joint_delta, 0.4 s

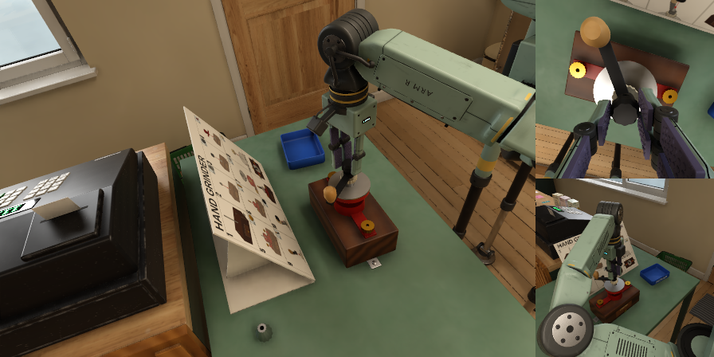R joints -43 119 65 103 55 105 -77, 609 -132 209, 0 0 -100, 10 -100 0, 28. Torso joints 556. Base. Camera 915 273 672, -23 -69 -69, -87 46 -17

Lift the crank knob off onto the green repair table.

R500505494494494504500472 B500500500
